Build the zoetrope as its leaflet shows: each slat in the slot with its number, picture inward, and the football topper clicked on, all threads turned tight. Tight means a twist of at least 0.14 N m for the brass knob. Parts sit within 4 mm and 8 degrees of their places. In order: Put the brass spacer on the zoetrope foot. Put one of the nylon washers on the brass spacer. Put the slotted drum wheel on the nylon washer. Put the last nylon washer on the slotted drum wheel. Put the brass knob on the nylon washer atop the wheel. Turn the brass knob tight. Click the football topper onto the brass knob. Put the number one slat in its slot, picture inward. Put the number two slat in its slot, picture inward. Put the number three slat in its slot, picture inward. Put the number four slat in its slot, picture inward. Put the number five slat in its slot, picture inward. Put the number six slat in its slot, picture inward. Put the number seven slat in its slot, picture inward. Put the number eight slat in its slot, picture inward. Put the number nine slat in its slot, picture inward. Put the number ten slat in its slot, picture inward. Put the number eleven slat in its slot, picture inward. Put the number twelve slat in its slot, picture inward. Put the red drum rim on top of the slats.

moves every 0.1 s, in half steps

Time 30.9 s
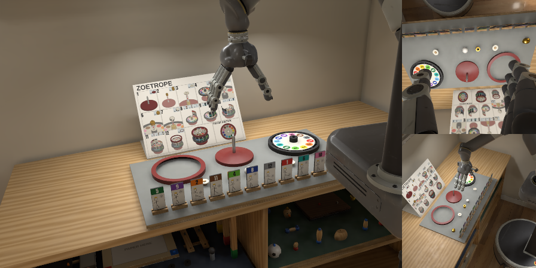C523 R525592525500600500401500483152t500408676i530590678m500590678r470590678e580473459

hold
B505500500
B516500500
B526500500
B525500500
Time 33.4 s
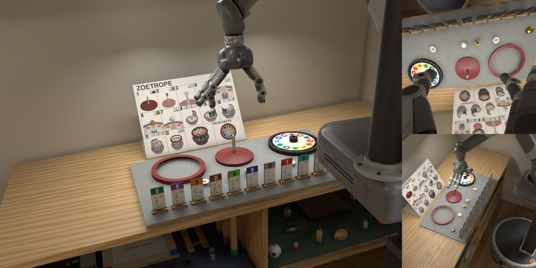C523 R523596534500600497400500491136t500419676i530623658m500578679r470623658e577475471

R496544489492522501500t500508499m500490499
R496544489492522501500t500507500m500489500
R495544490493522502500t500507500m500488500
R494546489493520502500t500507500m500488500
R496546489493520502500t500507500m500488500
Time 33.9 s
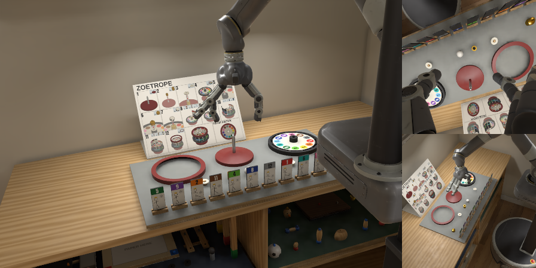C523 R521609530498599490401499512108t500429676i530623659m500561678r470623659e574480477

R495544490495522503500t500508499m500488500
R496544489493522505500t500508499m500488500
R496544489493520505500t500509500m500488500
R496546489495520503500t500509500m500488500
R495544488495522503500t500510500m500488500
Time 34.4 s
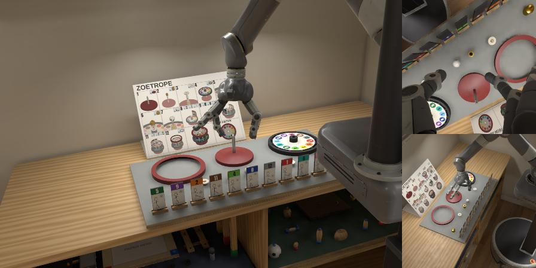C523 R520622527492599485406498533079t500441676i530623659m500543678r470623659e572486482

R495544488493522505500t500510500m500488500
R496544489493520505500t500510500m500488500
R496544489493520505500t500511500m500489500
R496544489495522506500t500512500m500495500
R496544489495522506500t500512500m500496500
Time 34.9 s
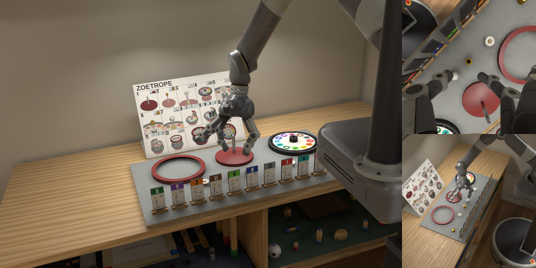C523 R518635524484597481415497552049t500456676i530623659m500528678r470623659e571492488

R498546487495522506500t500512500
R496542489496520505500t500512500m500498500
R498536490496516505500t500502499m500497499
R498526493496512505500t500510497i500499500m500482494r500499500
Rt500505500i500502498m500500501r500502498
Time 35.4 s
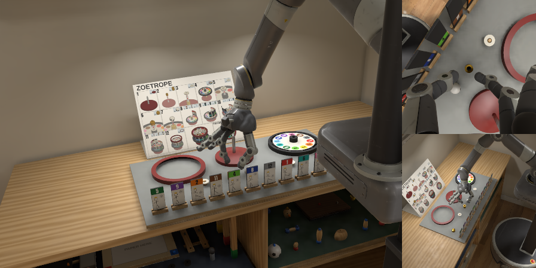C523 R517644522478595480424496565026t500468675i530621660m500518675r470621660e572498494

R500502500t500504501m500504502
Rt500502501
Ri500505496r500505496
R498504499
R495514496i500502498r500502498
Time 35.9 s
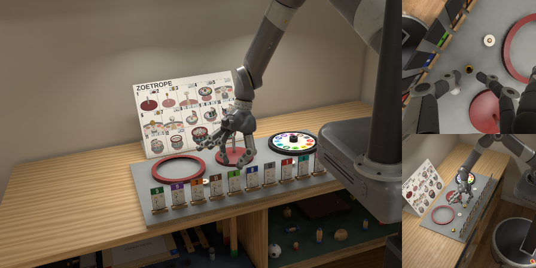C523 R517645521478595480424496565031t500471676i530625657m500526678r470625657e572498494

R494524495
R492530493
R492530493
R494526495
R495520496t500506500m500494499
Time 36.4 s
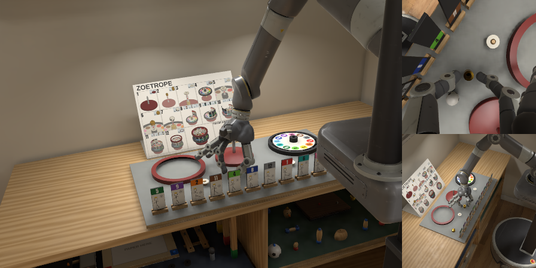C523 R515653520478595480424496565031t500471676i530625657m500525678r470625657e570503497

R497510497t500511500
R498504499m500494500
Rt500505500m500495500
Rt500501500m500499500
Rt500503499i500498501m500495498r500498501
